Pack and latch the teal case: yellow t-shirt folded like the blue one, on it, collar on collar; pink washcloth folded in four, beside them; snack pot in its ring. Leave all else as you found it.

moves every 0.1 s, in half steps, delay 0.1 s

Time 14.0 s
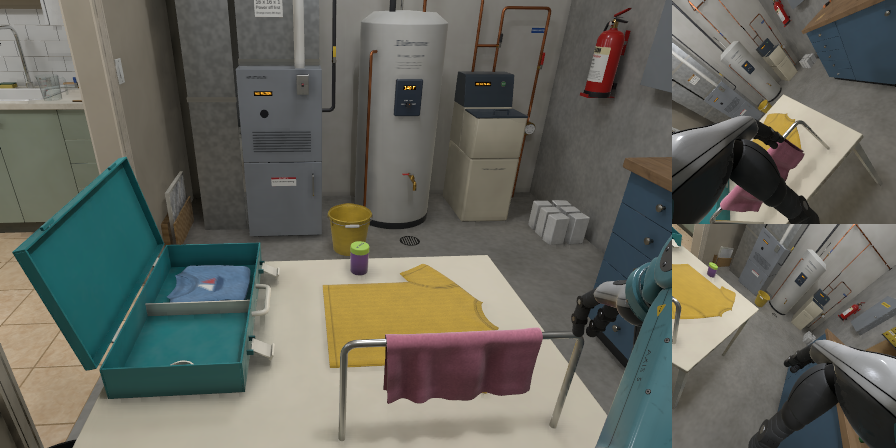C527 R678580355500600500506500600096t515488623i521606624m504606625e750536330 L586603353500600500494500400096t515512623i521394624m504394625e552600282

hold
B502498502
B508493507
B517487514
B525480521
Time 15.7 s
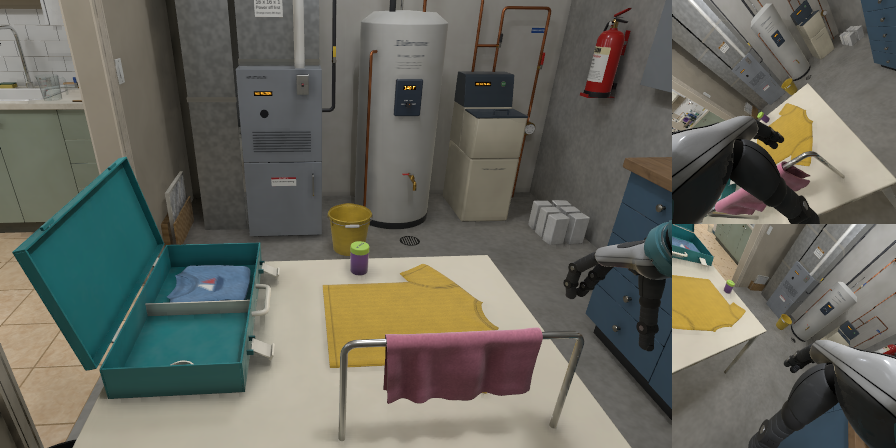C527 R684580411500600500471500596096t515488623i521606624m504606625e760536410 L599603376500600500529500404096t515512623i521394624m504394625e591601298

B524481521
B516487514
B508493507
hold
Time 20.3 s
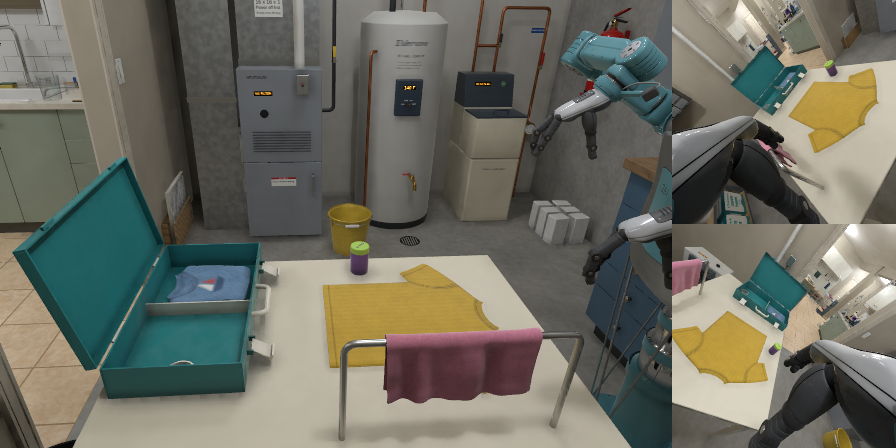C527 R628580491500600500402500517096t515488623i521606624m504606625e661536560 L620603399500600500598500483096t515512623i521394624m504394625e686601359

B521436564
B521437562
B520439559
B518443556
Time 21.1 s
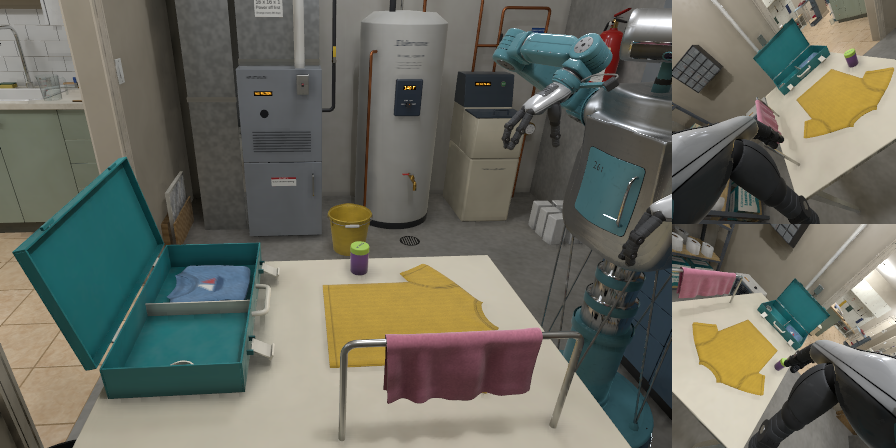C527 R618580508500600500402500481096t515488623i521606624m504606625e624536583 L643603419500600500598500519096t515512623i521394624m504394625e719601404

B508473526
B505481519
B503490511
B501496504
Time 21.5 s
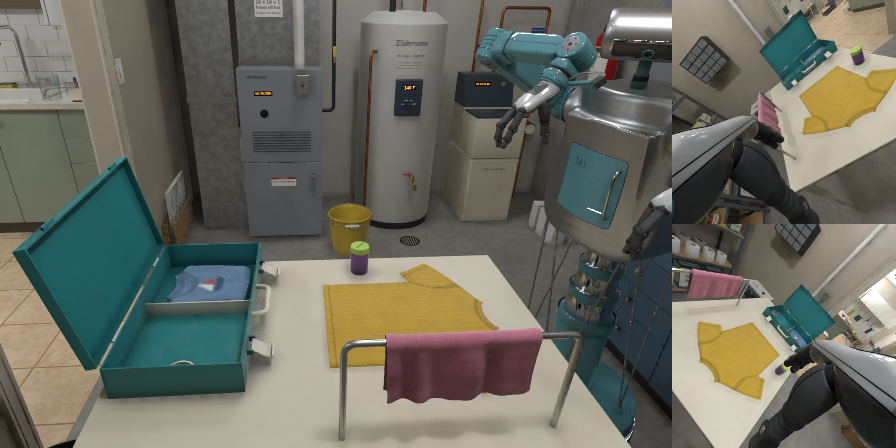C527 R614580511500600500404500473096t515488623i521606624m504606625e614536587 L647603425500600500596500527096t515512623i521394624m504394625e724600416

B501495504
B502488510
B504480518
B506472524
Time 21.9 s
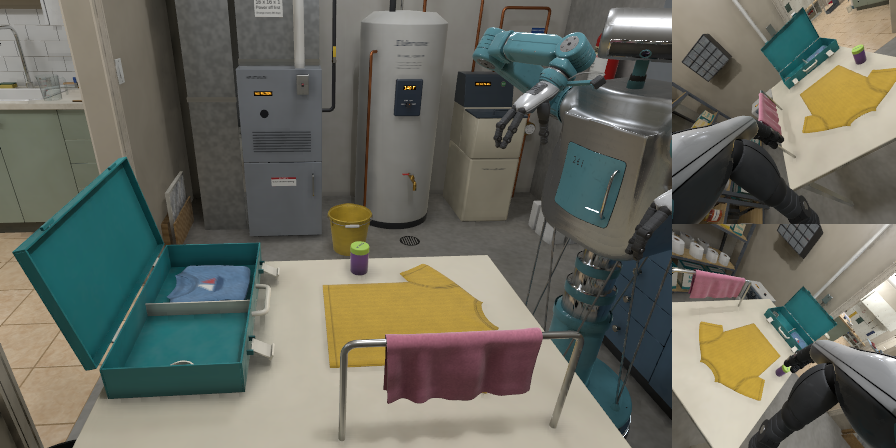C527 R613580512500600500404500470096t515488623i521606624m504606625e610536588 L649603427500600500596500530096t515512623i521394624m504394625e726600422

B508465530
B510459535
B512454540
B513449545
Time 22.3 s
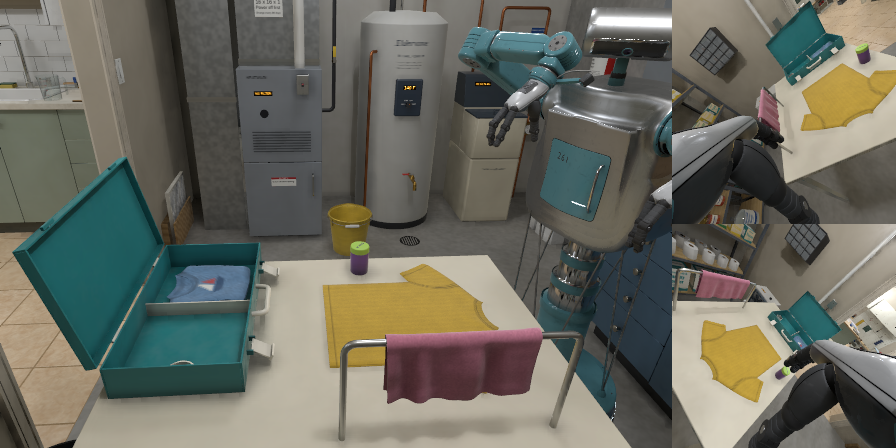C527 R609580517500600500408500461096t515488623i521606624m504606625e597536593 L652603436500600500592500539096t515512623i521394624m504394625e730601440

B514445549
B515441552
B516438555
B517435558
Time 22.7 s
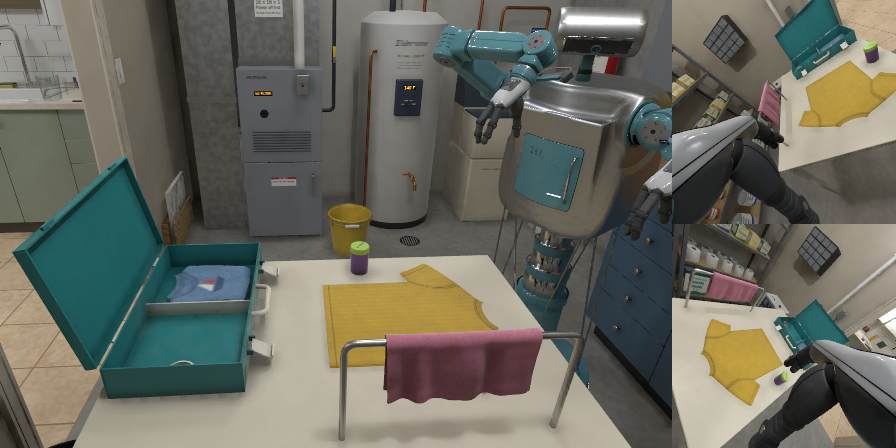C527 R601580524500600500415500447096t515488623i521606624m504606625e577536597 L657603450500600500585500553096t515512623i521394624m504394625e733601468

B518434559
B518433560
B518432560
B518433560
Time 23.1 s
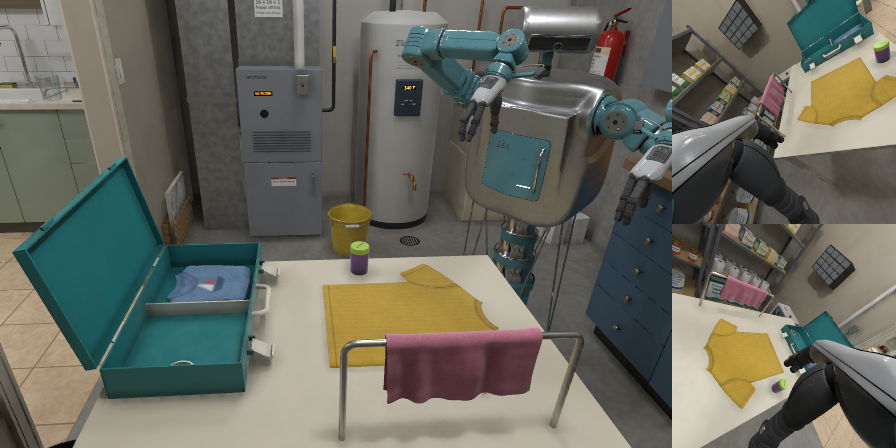C527 R592580530500600500424500434096t515488623i521606624m504606625e560536598 L659603466500600500576500566096t515512623i521394624m504394625e732601491

B518434558
B517436556
B516439554
B515443551
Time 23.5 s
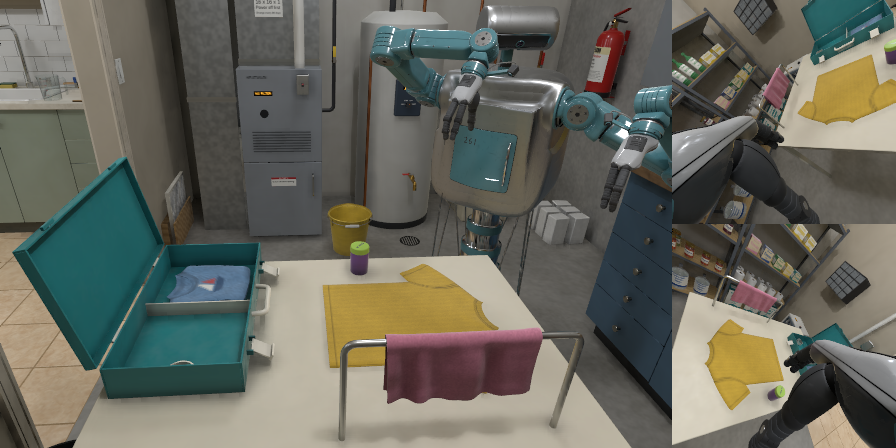C527 R581580534500600500438500422096t515488623i521606624m504606625e537536596 L658603484500600500562500578096t515512623i521394624m504394625e725601522

B514447547
B512452543
B510458538
B509464532
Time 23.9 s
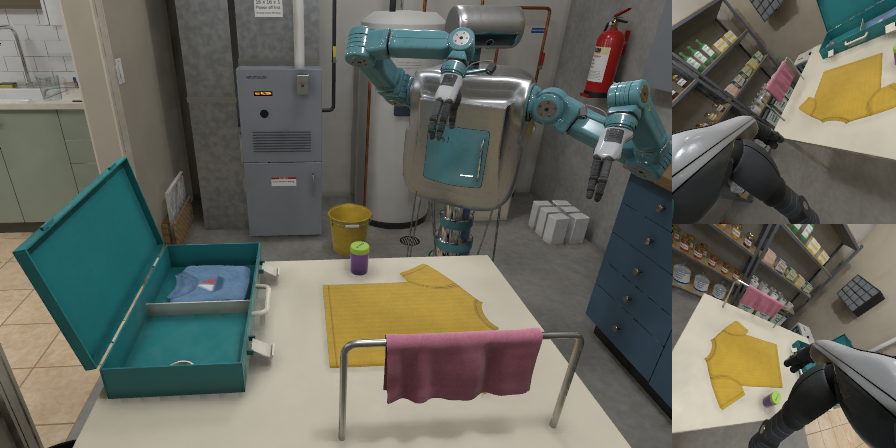C527 R571580537500600500450500414096t515488623i521606624m504606625e518536591 L655603498500600500550500586096t515512623i521394624m504394625e716601546

B507470527
B505476521
B503483515
B502490508
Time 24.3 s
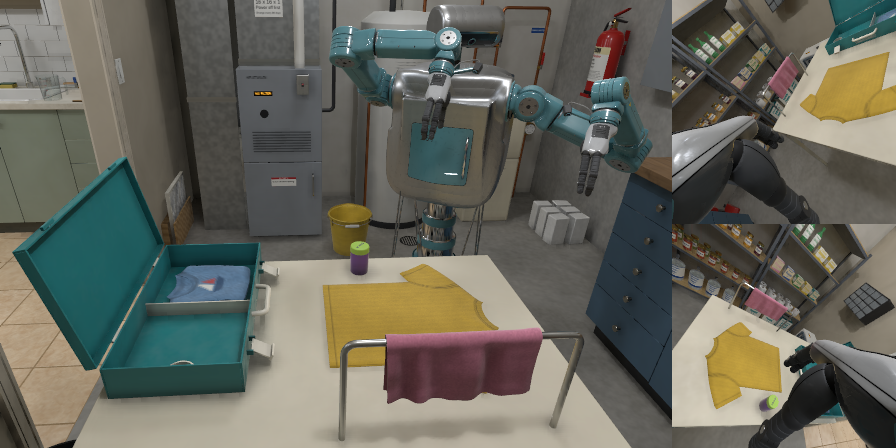C527 R566580537500600500457500410096t515488623i521606624m504606625e508536587 L652603506500600500543500590096t515512623i521394624m504394625e709600559

B502496504
B504493507
B508484515
B513474525
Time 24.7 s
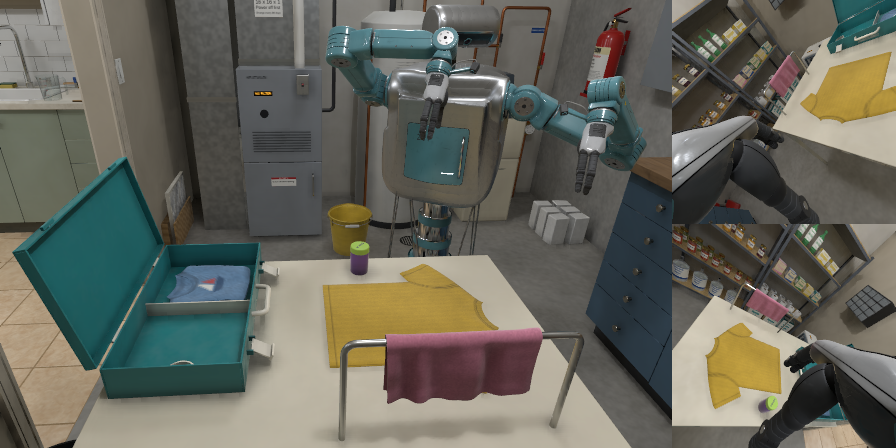C527 R565580537500600500460500409096t515488623i521606624m504606625e506536585 L652603507500600500540500591096t515512623i521394624m504394625e707600562

B518466534
B522458542
B526452548
B529448552
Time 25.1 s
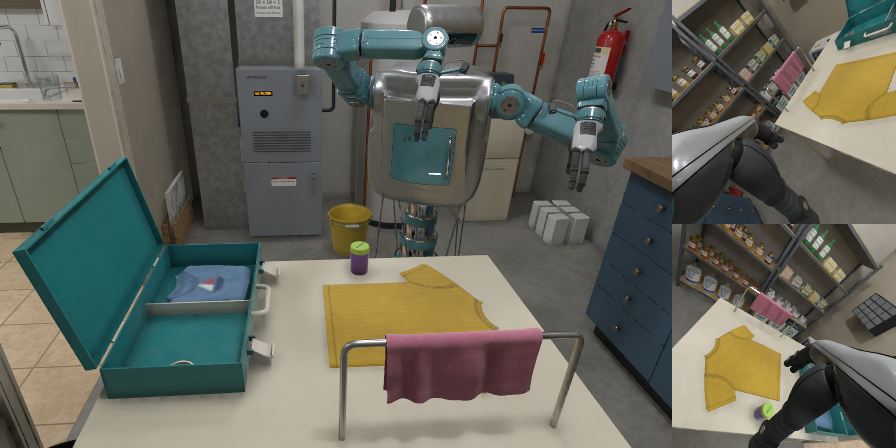C527 R559580533500600500469500405096t515488623i521606624m504606625e495536575 L648603512500600500531500595096t515512623i521394624m504394625e698600572

B531445556
B532443558
B532442558
B532444556
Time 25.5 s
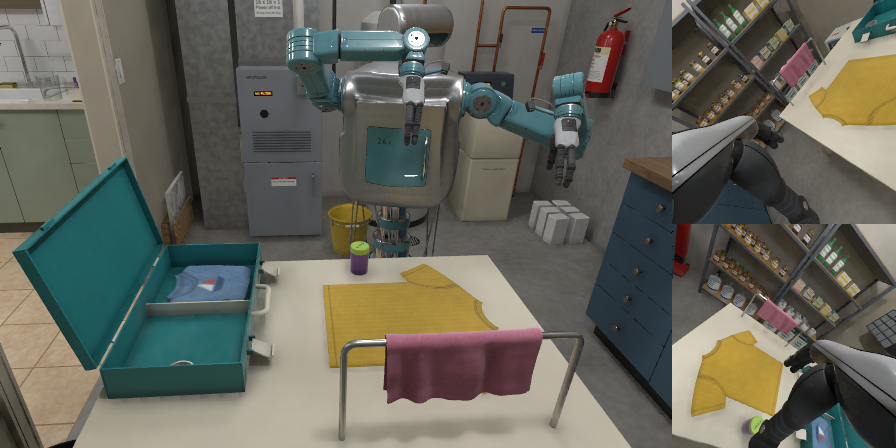C527 R549580524500600500485500401096t515488623i521606624m504606625e479536555 L641603519500600500515500599096t515512623i521394624m504394625e680601586

B530447554
B527451550
B524456544
B520463537
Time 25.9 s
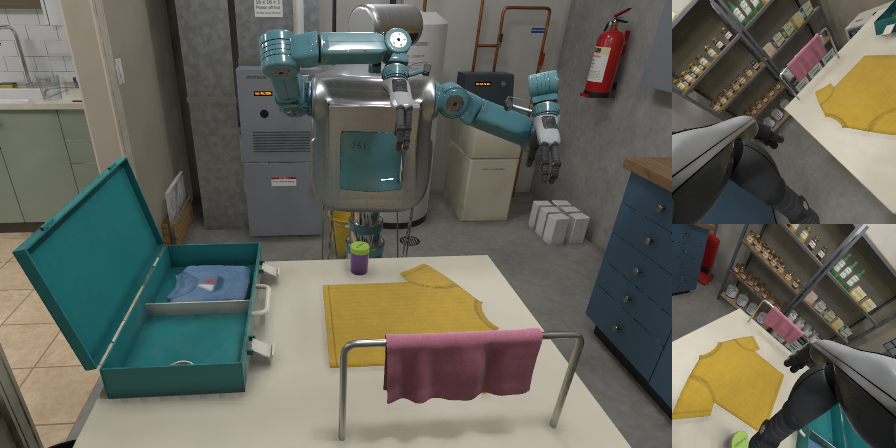C527 R540580514500600500502500400096t515488623i521606624m504606625e467536533 L632603525500600500498500600096t515512623i521394624m504394625e659601598

B515471529
B510480520
B506489511
hold
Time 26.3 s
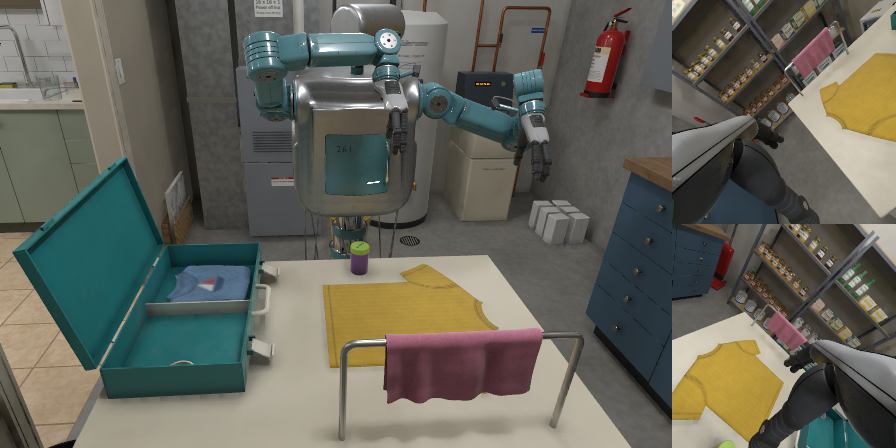C527 R536580508500600500511500401096t515488623i521606624m504606625e462536520 L627603527500600500489500599096t515512623i521394624m504394625e647600602

hold
hold
hold
hold
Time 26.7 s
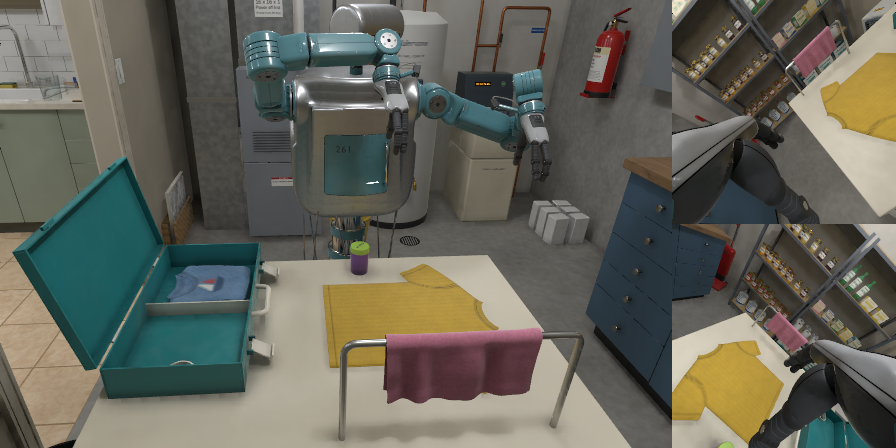C527 R537580508500600500512500401096t515488623i521606624m504606625e461536519 L627603527500600500488500599096t515512623i521394624m504394625e647600602

hold
hold
hold
B508500498
B523501494
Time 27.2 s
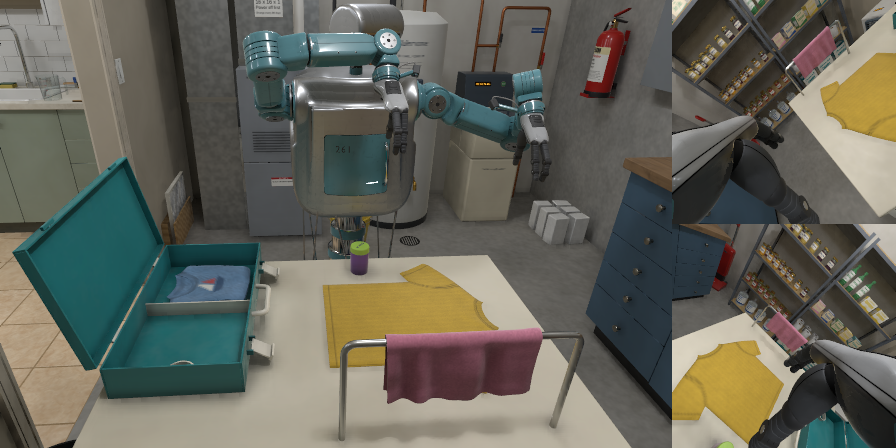C527 R537580508500600500512500401096t515488623i521606624m504606625e461536519 L627603527500600500488500599096t515512623i521394624m504394625e647600602

B538501491
B546500490
B545500490
B535501492
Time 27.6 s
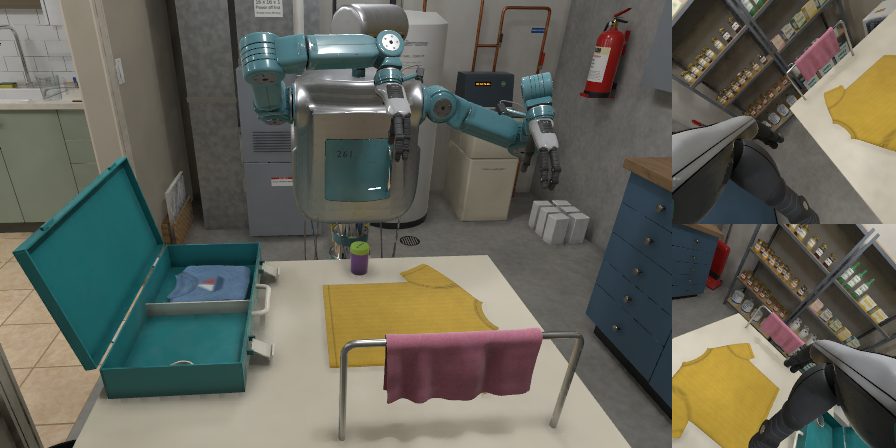C527 R536581493500600500510500400096t515488623i521606624m504606625e461536506 L627603510500600500490500600096t515512623i521394624m504394625e648601585

B519501496
hold
hold
hold
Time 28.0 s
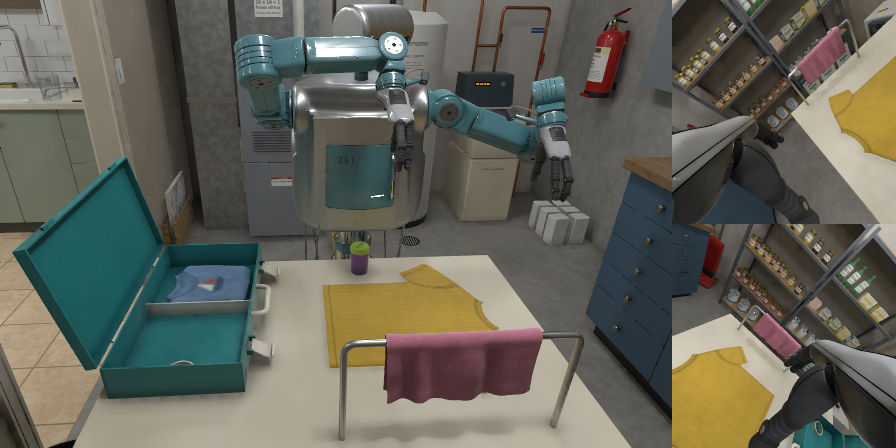C527 R536580483500600500508500400096t515488623i521606624m504606625e461536497 L627603498500600500492500600096t515512623i521394624m504394625e649600573

hold
hold
hold
hold
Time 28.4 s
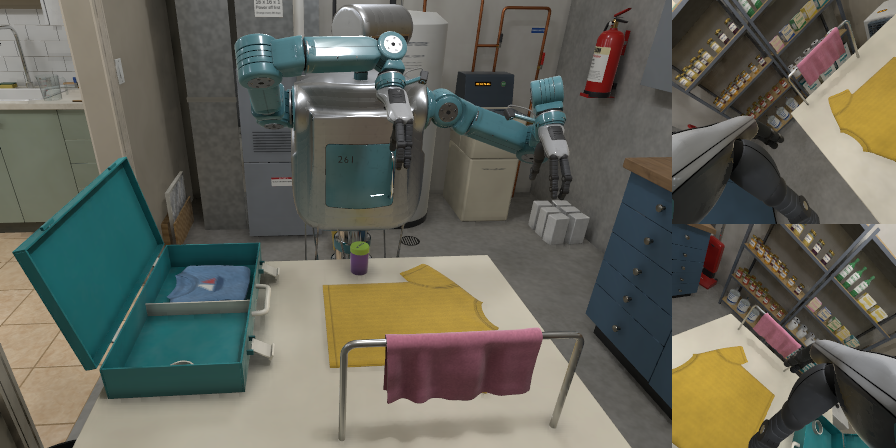C527 R536581483500600500508500400096t515488623i521606624m504606625e461536497 L627603499500600500492500600096t515512623i521394624m504394625e649600573

hold
R499502497 L499502497m500501500
R492508490t500506501i500494501m500494500 L489504488t500494501i500506501m500506500
R484518482t500511501i500489501m500488500 L475506476t500489501i500511501m500512500
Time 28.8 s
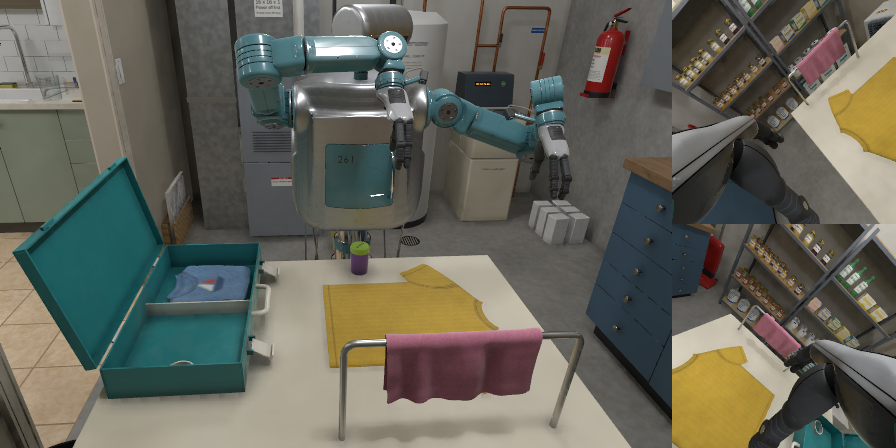C527 R536581483500600500508500400096t515488623i521606624m504606625e461536497 L626603499500600500492500600096t515512623i521394624m504394625e649600573

R479524474t500511501i500488501m500488500 L469508467t500489501i500512501m500512500
R478526473t500512500i500488500m500488500 L466512465t500488500i500512500m500512500
R483522476t500512500i500489500m500488500 L473512469t500488500i500511500m500512500
R485520480t500512500i500489500m500488500 L476510474t500488500i500511500m500512500
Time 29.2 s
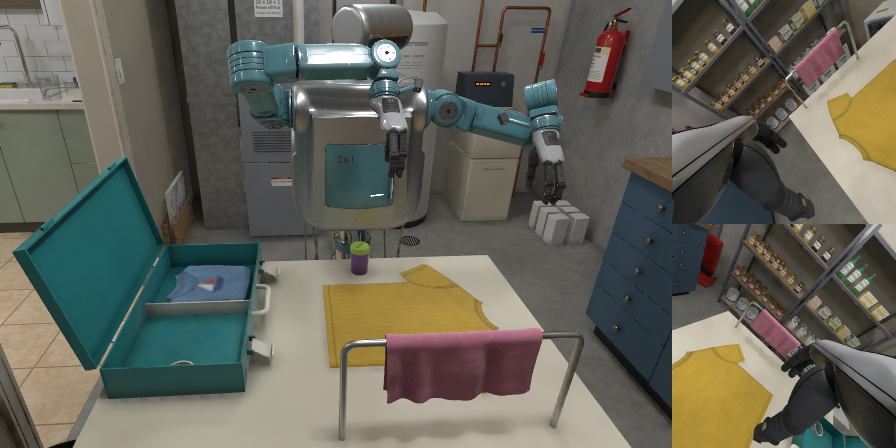C527 R531586477500600500508500400073t515502624i521590626m504591625e456540495 L620605492500600501492499600073t515498624i521410626m504409625e653588571

R485518483t500513500i500489500m500488500 L478508475t500488500i500511500m500512500e507446490
R485520483t500511500i500489500m500488500 L478510475t500489500i500511500m500512500e502478479
R481528475t500510500i500490500m500490500 L472514466t500490500i500510500m500507500e490544447
R477534467t500502500i500494500m500495500 L462520457t500497500i500506500m500505500
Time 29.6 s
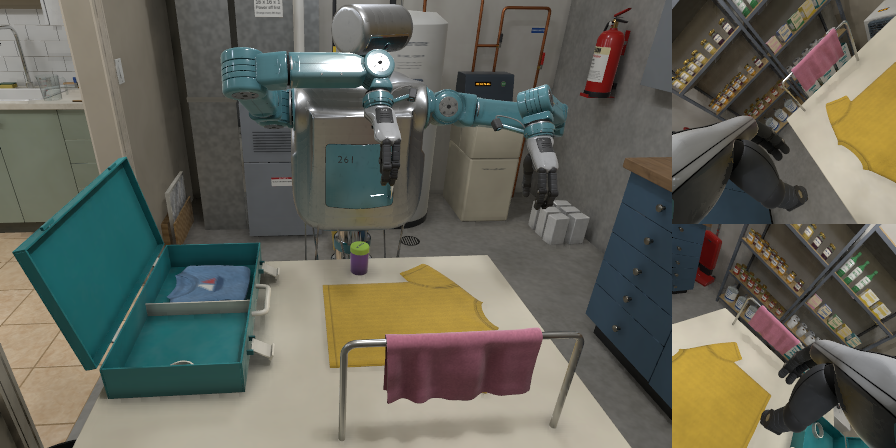C527 R529589474500600500508500400048t515515624i521578626m504578625e453542494 L616607487500600501491500600048t515485624i521422626m504422625e654582569

R473540462t500502500i500497500m500497500 L456524448t500498500i500503500m500503500
R471544461t500499500m500499500 L454526447t500501500m500501500
R471546461t500506499i500495499m500497499 L454528447t500494499i500505499m500502499
R474548460t500502500i500499500m500499500 L455530445t500498500i500501500m500501500
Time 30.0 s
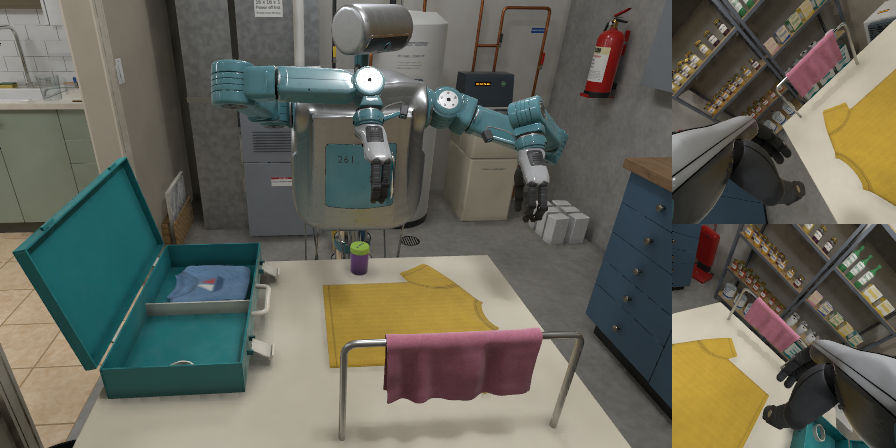C527 R523598466500600500508500400038t515519624i521572626m504572625e447548493 L607612477500600501492499600038t515481624i521428626m504428625e647596551

R475552459t500504500i500498500m500499500 L455532442t500495499i500503499m500502499
R475552459t500500501i500502500m500501500 L457534442t500500501i500498500m500500501
R474554460 L459536440
R475554461 L460538441t500501500
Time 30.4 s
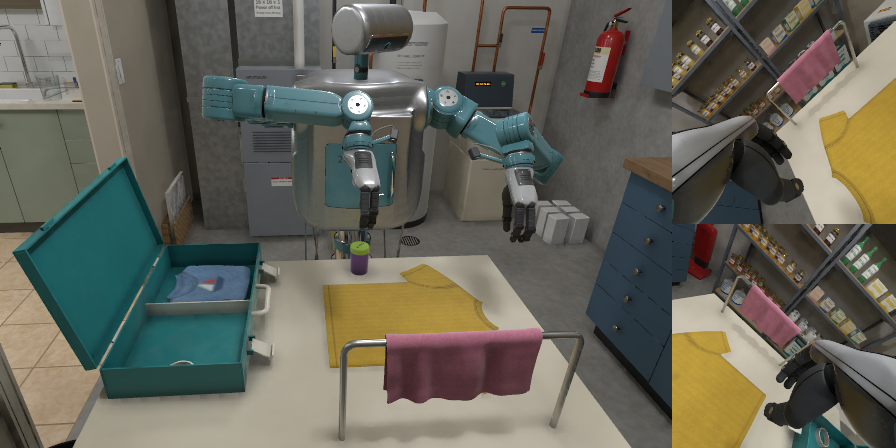C527 R517610457500600500508500400033t515523625i521570625m504571625e441557491 L596620463500600501492499600033t515477624i521430625m504429625e636605535

R478556461 L462540442
R481556460t500500499 L462540442
R483558462 L465540442
R483558464 L468540444
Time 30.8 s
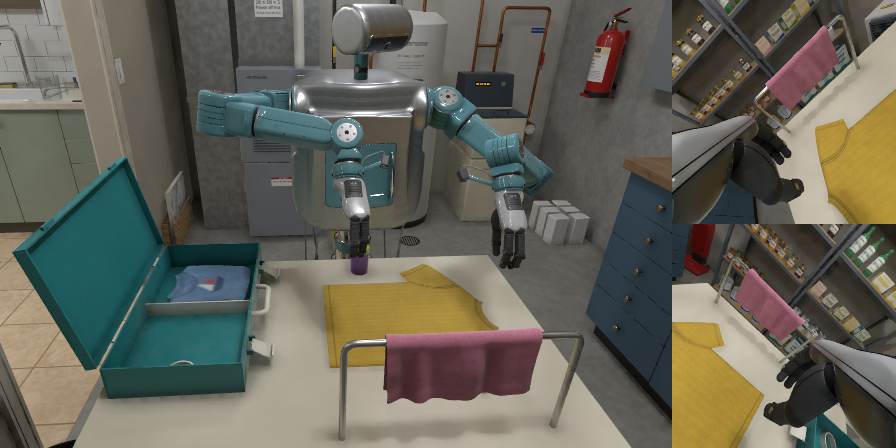C527 R513621449500600500508500400034t515522625i521571625m504572625e439562490 L589627452500600501492499600034t515478624i521429625m504428626e629608528

R487556467 L471542444
R488556468 L472544445
R487556469 L473546448
R487556469 L476546450
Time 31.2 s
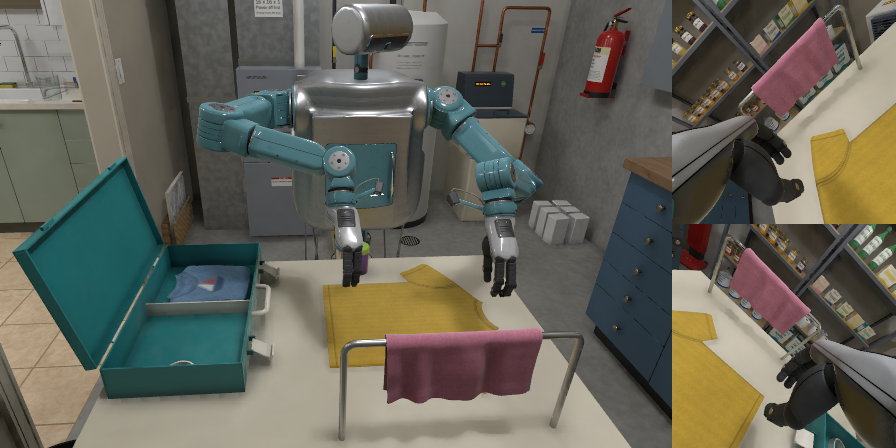C527 R510633442500600500508500400034t515522624i521571625m504572625e439570490 L582636440500600501492499600034t515478624i521429625m504428626e619611521

R490554472 L478546451
R491554474 L480546455
R491552477 L482546459
R493548478 L484542460
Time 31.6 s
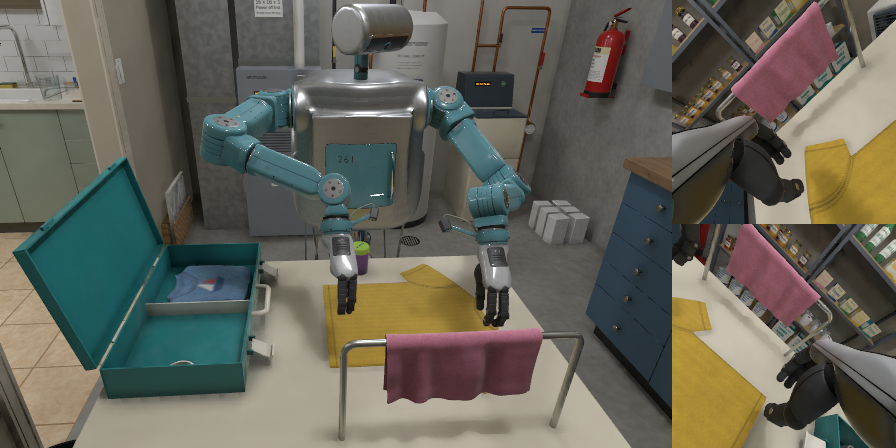C527 R507645435500600500508500400034t515522624i521571625m504572625e441576489 L577646429500600501492499600034t515478624i521429625m504428626e610613516

R495544479 L485540461
R495542482 L488538465
R496538485 L489534470
R499532487 L491528474
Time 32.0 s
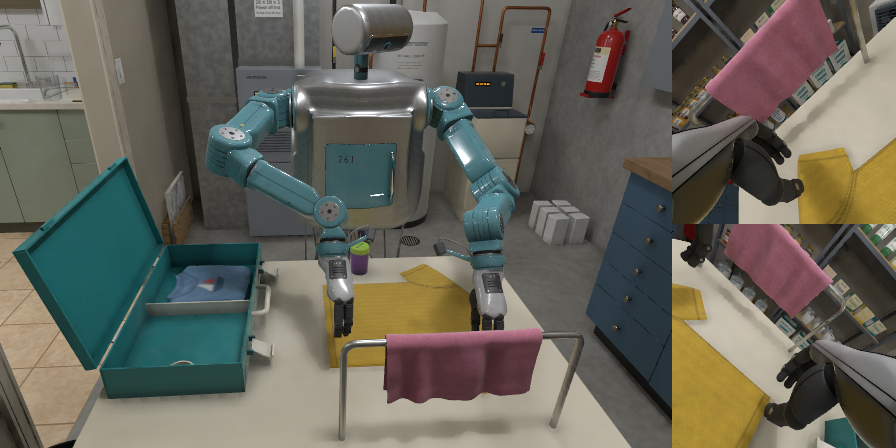C527 R506656431500600500508500400034t515522624i521571625m504572625e444583489 L574656420500600501492499600034t515478624i521429625m504428626e600612511

R500518493 L496516485
R499506497
hold
hold
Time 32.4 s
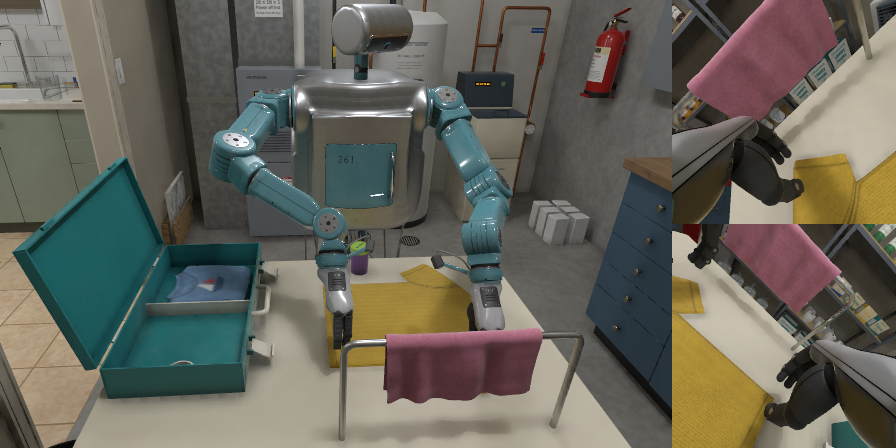C527 R506659429500600500509500400034t515522624i521571625m504572625e445585489 L573659418500600500492500600034t515478624i521429625m504428626e597611510

R500506500 L500508500
R500512500 L501514498
R500518500 L498518499
R498520499 L498520499
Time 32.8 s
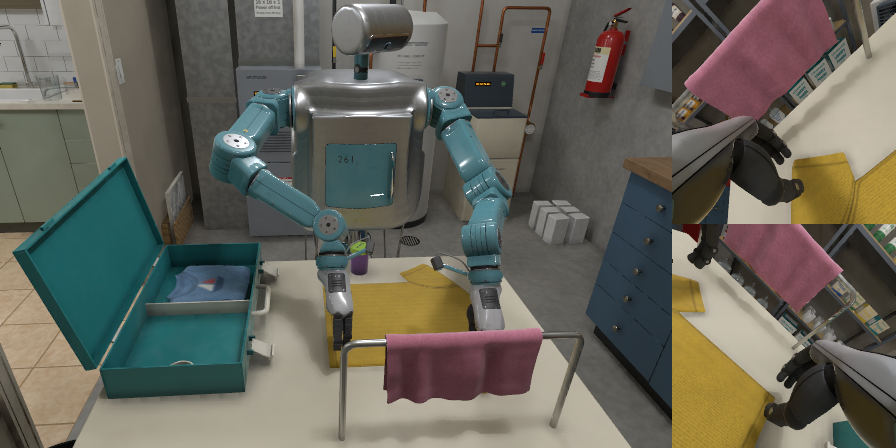C527 R506660429500600500508500400034t515522624i521571625m504572625e445586489 L573661417500600500492500600034t515478624i521429625m504428626e597612510

R499522502 L500522500
R499524502 L501524498
R500526500 L501524498
R500524500 L500524500
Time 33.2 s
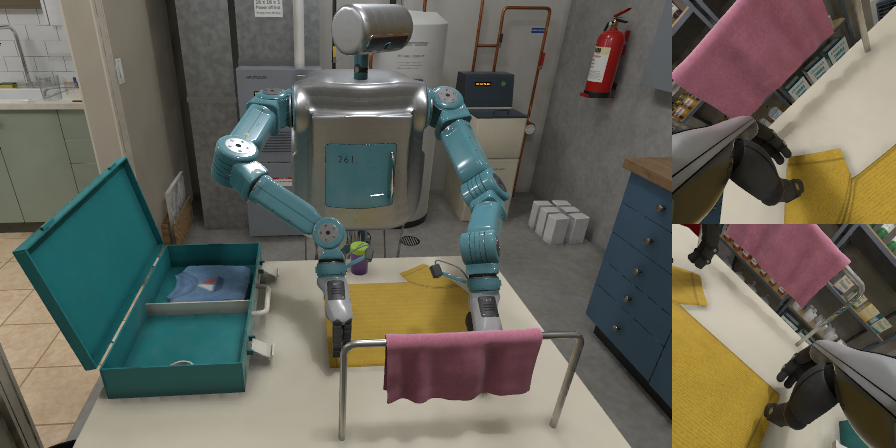C527 R505666429500600500508500400034t515522624i521571625m504572625e446589490 L573666417500600500492500600034t515478624i521429625m504428626e595613510

R500522500 L498524499
R497522501 L498522499
R497518501 L500518500
R500514500 L500516500
